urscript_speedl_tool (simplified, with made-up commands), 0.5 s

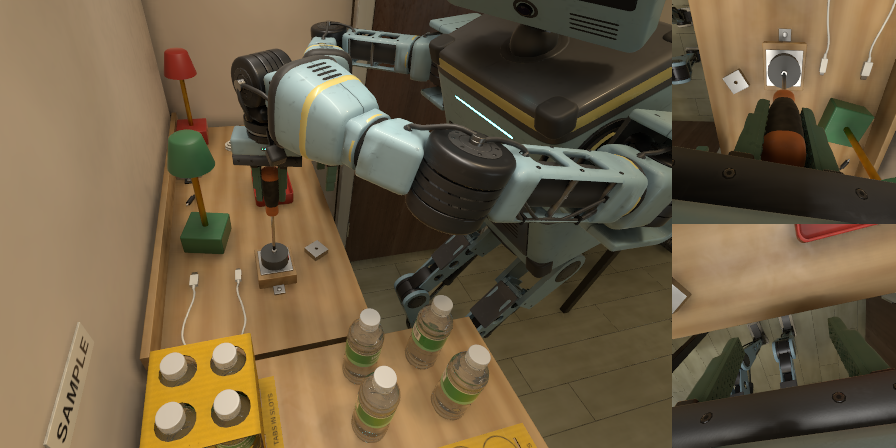R 9 522 753, -1 100 0, -26 0 96, 83. L -90 415 531, 0 100 0, -100 0 -6, 29. Base. Camera 631, 5 67 74, 100 -7 0

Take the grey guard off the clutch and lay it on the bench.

right: speedl(in_tool([0.000, 0.000, 0.000, 0.00, 0.00, 0.00]), a=5)
right: rq_move(63)
left: speedl(in_tool([0.001, 0.000, -0.016, 0.01, -0.01, 0.14]), a=5)
left: rq_move(255)
set_base([0.000, 0.000, 0.000])
